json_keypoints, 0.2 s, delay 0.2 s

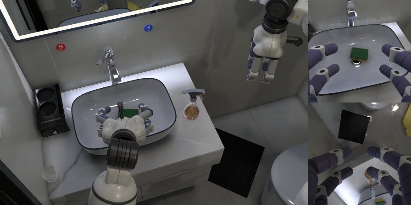R 831 -348 1011, 0 0 -100, -85 53 0, 37, tips 30 -31 234, 29 31 234, -29 31 234, -29 -31 234. L 856 216 953, 77 -20 -60, -25 -97 0, 107, tips 29 66 235, 29 -66 234, -29 -67 235, -29 67 234. Camera 144 326 2032, 55 -18 -81, -34 -94 -3
{"right": {"points": [830.8, -347.5, 1131.0, 855.0, -362.9, 1011.1, 807.0, -332.8, 1011.0], "thumb": [29.6, -31.0, 234.3], "index": [29.5, 31.2, 234.0], "middle": [-29.5, 30.9, 234.2], "ring": [-29.5, -30.9, 233.9]}, "left": {"points": [763.3, 240.1, 1024.7, 839.8, 154.1, 952.6, 872.1, 277.2, 952.4], "thumb": [29.4, 66.4, 234.7], "index": [29.5, -66.5, 234.4], "middle": [-29.5, -67.2, 234.5], "ring": [-29.5, 67.5, 234.1]}}

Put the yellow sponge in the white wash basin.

{"done": true}
